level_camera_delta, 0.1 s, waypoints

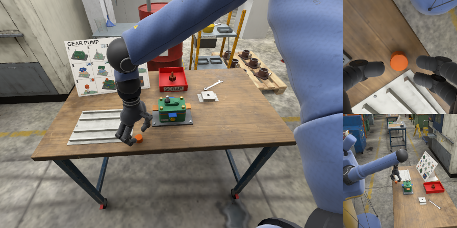R -145 546 420, -3 100 -3, -60 -4 -80, 46, tips 0 -35 159, 15 34 160, -15 33 160. Base. Head -12 45. Camera 586, 0 71 71, 100 0 0

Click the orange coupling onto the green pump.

R499510501500500500501t500500500i500500500m500500500 B500500500 E502499
